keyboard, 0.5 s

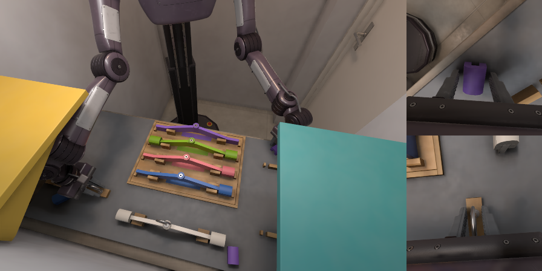R -394 683 198, 27 96 -6, -22 0 -98, 25. L 322 708 386, 0 100 1, 54 1 -84, 52. Base. Camera 1595, 0 84 54, 100 1 0

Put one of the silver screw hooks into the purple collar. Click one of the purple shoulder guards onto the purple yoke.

R> a1 s1 x25 L> a1 x27
